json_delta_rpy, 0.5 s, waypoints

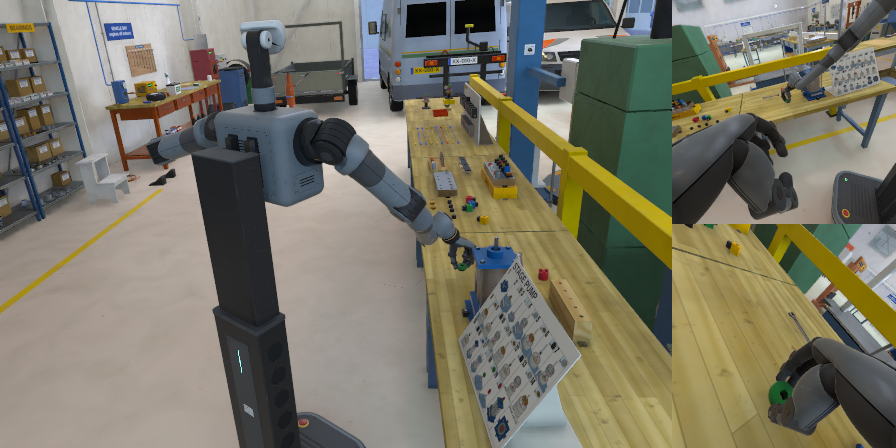R 649 -301 59, 0 0 -100, 90 -43 0, 30, tips 17 23 123, 25 68 124, 6 71 124, -14 43 56. L 331 380 394, -33 -28 -90, -64 77 0, 10, tips 18 -28 108, 26 -65 109, 6 -44 74, -13 -40 67. Base. Camera -863 -1082 933, 68 63 -38, 66 -75 -7

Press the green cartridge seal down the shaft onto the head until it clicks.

{"right": {"position": {"x": 0.6, "y": 0.1, "z": 5.7}, "rotation": {"roll": 0.1, "pitch": 0.1, "yaw": 0.0}, "grip": 0.16, "thumb": {"thumb_x": 5.0, "thumb_y": 37.6, "thumb_z": -15.0}, "index": {"index_x": -1.5, "index_y": -18.4, "index_z": -6.0}, "middle": {"middle_x": 0.0, "middle_y": -20.0, "middle_z": -8.0}, "ring": {"ring_x": 0.1, "ring_y": 0.1, "ring_z": 0.0}}, "left": {"position": {"x": 0.1, "y": 0.4, "z": -0.3}, "thumb": {"thumb_x": 0.2, "thumb_y": 0.1, "thumb_z": 0.0}, "index": {"index_x": 0.5, "index_y": 0.0, "index_z": 0.0}, "middle": {"middle_x": 0.0, "middle_y": -0.1, "middle_z": -0.1}, "ring": {"ring_x": -0.1, "ring_y": 0.1, "ring_z": -0.5}}}
